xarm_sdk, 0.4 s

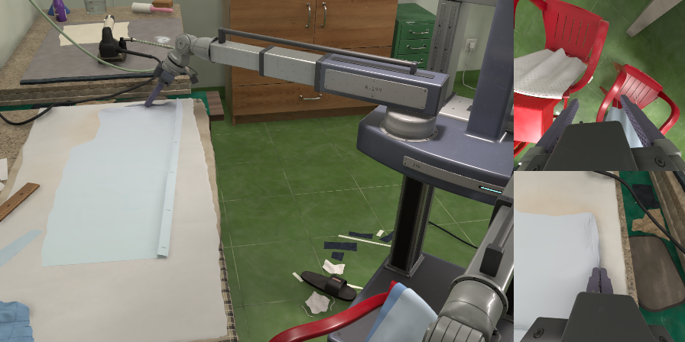R 214 -986 815, 38 -45 -81, -76 -65 0, 2. L 793 170 769, 0 0 -100, 0 -100 0, 80. Camera 1287 226 1537, -69 -50 -53, -58 81 0
right.set_servo_cartesian([213.6, -986.2, 815.4, -179.9, -36.2, -49.9])
right.set_gripper_position(22)
left.set_servo_cartesian([792.7, 170.1, 769.0, -180.0, 0.0, 0.0])
left.set_gripper_position(850)

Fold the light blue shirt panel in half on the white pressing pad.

right.set_servo_cartesian([217.0, -983.5, 820.9, -187.9, -38.1, -45.0])
right.set_gripper_position(0)
left.set_servo_cartesian([792.8, 169.0, 769.2, -180.0, 0.0, 0.0])
